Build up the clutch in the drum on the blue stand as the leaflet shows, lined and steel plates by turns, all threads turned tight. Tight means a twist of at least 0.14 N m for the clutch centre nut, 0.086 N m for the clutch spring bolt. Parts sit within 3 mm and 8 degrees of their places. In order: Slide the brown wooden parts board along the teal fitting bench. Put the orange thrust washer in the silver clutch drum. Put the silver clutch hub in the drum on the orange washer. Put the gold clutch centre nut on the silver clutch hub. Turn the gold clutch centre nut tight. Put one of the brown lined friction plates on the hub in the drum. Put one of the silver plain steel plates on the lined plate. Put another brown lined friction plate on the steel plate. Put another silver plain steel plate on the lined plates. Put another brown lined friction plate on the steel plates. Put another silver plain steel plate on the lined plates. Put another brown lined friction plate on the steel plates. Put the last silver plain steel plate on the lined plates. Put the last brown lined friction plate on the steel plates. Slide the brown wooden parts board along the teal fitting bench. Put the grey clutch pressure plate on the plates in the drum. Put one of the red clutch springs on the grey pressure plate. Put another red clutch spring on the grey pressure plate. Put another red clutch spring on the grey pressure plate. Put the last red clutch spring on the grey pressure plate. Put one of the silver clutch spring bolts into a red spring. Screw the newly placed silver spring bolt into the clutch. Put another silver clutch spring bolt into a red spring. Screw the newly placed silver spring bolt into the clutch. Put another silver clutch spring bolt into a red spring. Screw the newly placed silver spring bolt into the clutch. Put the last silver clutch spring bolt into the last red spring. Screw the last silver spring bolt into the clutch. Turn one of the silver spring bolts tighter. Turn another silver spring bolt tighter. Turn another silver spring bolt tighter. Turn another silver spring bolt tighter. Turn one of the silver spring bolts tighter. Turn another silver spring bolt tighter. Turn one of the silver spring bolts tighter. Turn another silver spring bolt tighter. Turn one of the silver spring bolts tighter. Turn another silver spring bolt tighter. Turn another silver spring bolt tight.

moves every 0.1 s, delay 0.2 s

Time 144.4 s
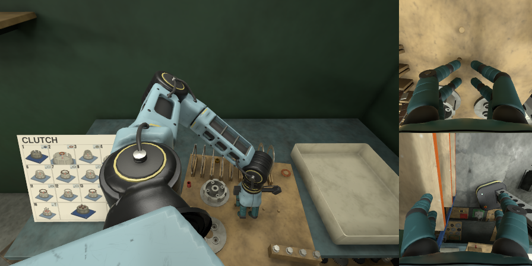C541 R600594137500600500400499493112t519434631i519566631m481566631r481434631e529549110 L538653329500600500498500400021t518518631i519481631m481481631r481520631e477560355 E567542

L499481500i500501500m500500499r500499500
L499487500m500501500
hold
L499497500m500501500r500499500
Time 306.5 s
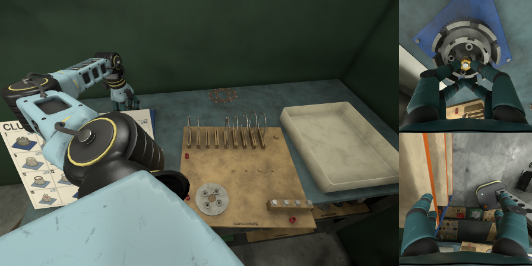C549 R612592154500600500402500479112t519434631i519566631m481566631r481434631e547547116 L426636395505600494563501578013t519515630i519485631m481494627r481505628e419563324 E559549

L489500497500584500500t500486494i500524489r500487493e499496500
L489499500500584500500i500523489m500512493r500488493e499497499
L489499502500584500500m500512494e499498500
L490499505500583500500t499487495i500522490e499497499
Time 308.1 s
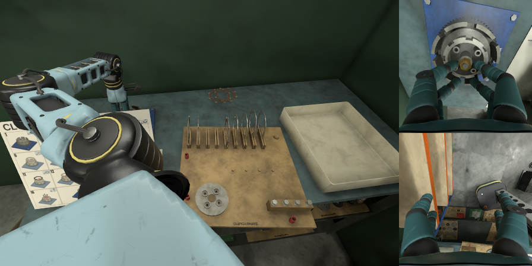C549 R612592154500600500402500479112t519434631i519566631m481566631r481434631e547547116 L419636397492600499527501404027t519522631i519478631m481482630r481518630e418560324 E559549

L503499494500456500500e500501499
L505499492500439500500e500502500
L506500492500430500500e500503499
L508500493500427500500e501504502
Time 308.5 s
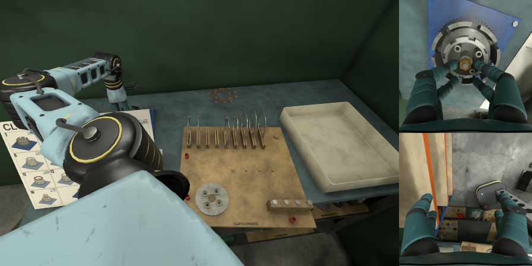C549 R612592154500600500402500479112t519434631i519566631m481566631r481434631e547547116 L419636396493600497551501414028t519522631i519478631m481479631r481521631e418561324 E559549

L509500495500426500500e501503501
L511500497500426500500e501503500
L511500499500425500500e501503500
L511499501500425500500e501504500
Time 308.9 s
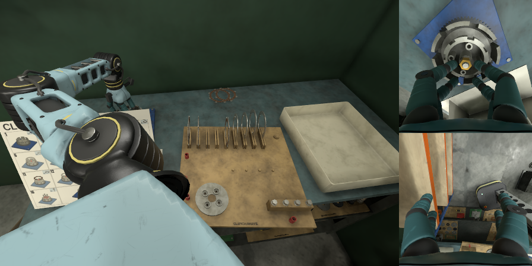C549 R612592154500600500402500479112t519434631i519566631m481566631r481434631e547547116 L421636394497600493596501474028t519522631i519478631m481479631r481521631e418561324 E559549

L510499503500425500500e501503500
L509500505500425500500e502504503
L508500507500425500500e502504503
L507500508500425499500e501503501
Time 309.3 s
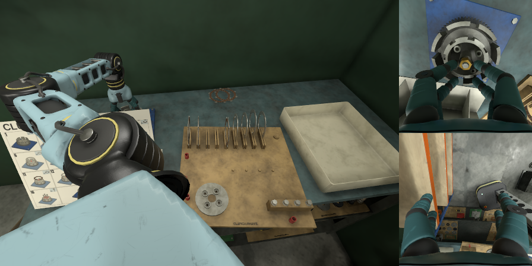C549 R612592154500600500402500479112t519434631i519566631m481566631r481434631e547547116 L425636394503600493586501551028t519522631i519478631m481479631r481521631e418563324 E559549

L505499509500425499500e500502499
L502499510500426499500e500501499
L500499510500426499500e500502500
L498499510500425500500e500502499
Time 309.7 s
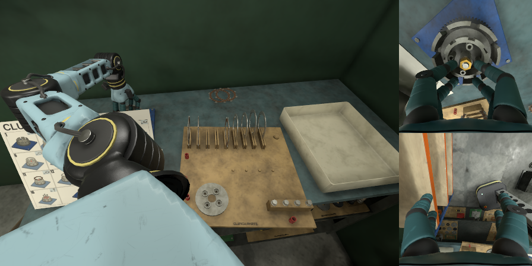C549 R612592154500600500402500479112t519434631i519566631m481566631r481434631e547547116 L427636397507600497524501597028t519522631i519478631m481479631r481521631e418563324 E559549

L496500510500425500500e500501499
L495500509500425500500e500501499
L493500507500425500500t500496500i500506500m500505500r500495500e499499498
L491499505500425500500e499501499
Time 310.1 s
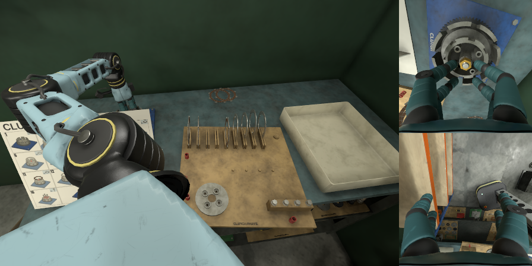C549 R612592154500600500402500479112t519434631i519566631m481566631r481434631e547547116 L426636400507600503447501585028t519522631i519478631m481479631r481521631e419564324 E559549

L491499503500429499500t500496500
L493499502501448499500t500496500i500506500m500505500r500495500
L496500501501469500500t500496500i500501499m500505500r500495500
Lt500496500r500495500
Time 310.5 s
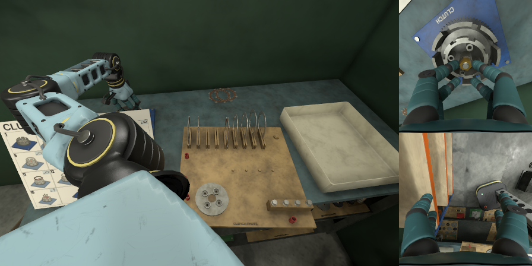C549 R612592154500600500402500479112t519434631i519566631m481566631r481434631e547547116 L424636402503600507403502523019t519518631i519483632m481483631r481517631e418564324 E559549

L499500500500495500500t500501500m500505500r500495500
Lm500505500r500495500
Lm500505500r500495500
Lm500505500r500495500
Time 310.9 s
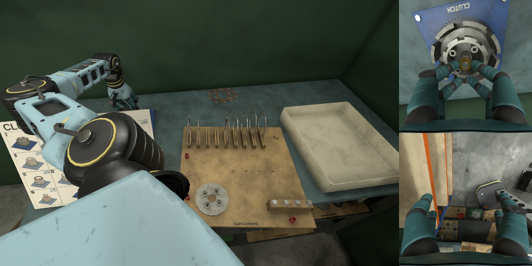C549 R612592154500600500402500479112t519434631i519566631m481566631r481434631e547547116 L423636402502600508400501505018t519517631i519483631m481489631r481511631e418564323 E559549

Li500499500m500505500r500495500
Lt500495499i500507498m500506497r500493497
Lt500485494i500521491m500519489r500481489
Lt500477489i500533482m500530478r500470478
